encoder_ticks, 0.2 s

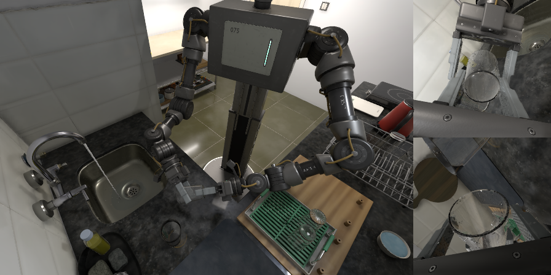R joints 25 -2 -4 70 -62 -26 -59, 610 11 984, 41 82 -40, -55 -13 -82, 89. L joints 53 32 -102 87 20 2 1, 580 36 998, 52 -83 -22, -54 -12 -83, 52. Torso joints 917. Base. Camera 876 198 1637, -63 -31 -72, -46 89 3
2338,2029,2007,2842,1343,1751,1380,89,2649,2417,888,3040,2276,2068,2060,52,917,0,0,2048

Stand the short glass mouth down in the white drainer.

2316,2047,2043,2912,1281,1735,1431,89,2649,2417,889,3042,2278,2067,2059,42,917,0,0,2048
